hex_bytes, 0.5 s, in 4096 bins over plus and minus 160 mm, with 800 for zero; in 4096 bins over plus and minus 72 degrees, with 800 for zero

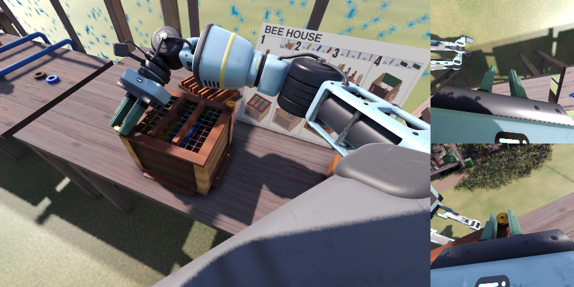R -212 308 296, -53 49 -69, -79 -1 61, 23. L -503 164 43, 1 100 1, -67 0 75, 30. Base. Head -29 52. Camera 479, 0 78 62, 100 0 0

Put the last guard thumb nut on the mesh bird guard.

7DE7FC81F800800800D33800800800800800800B9D800800800800800
